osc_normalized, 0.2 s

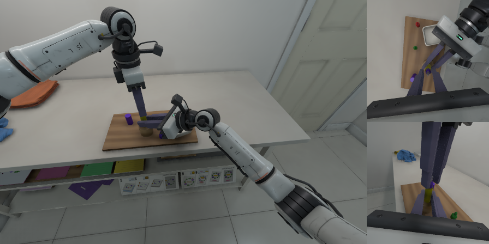R 550 165 74, 33 87 -38, 93 -35 0, 21. L 551 162 131, 1 0 -100, -91 -42 0, 27. Camera 151 2 471, 71 2 -70, 3 -100 0

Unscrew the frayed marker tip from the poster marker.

[0.000, 0.000, 0.000, 0.000, 0.000, 0.000, 1.00, 0.003, 0.001, -0.005, 0.001, 0.001, -0.625, 0.58]
